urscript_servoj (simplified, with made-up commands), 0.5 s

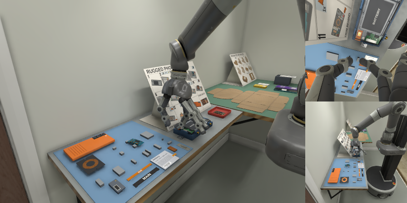R joints -73 34 -71 124 35 64 124, 476 139 876, 2 13 -99, -99 -17 -4, 18, tips 0 -21 176, 30 123 159, 0 20 178, -30 124 157. Torso joints 672. Base. Camera 131 664 1183, 61 -72 -33, -76 -65 -1
servoj([-1.2819, 0.6017, -1.2424, 2.1694, 0.6046, 1.1176, 2.1583])
rq_move(226)
set_thumb([0.000, -0.021, 0.176])
set_index([0.030, 0.123, 0.159])
set_middle([0.000, 0.020, 0.178])
set_ring([-0.030, 0.124, 0.157])
set_torso([0.672])
set_base([0.000, 0.000, 0.0000])

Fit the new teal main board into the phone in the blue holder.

servoj([-1.1653, 0.7532, -1.0741, 1.8837, 0.6568, 1.2371, 2.1963])
rq_move(224)
set_thumb([0.000, -0.022, 0.176])
set_index([0.030, 0.126, 0.156])
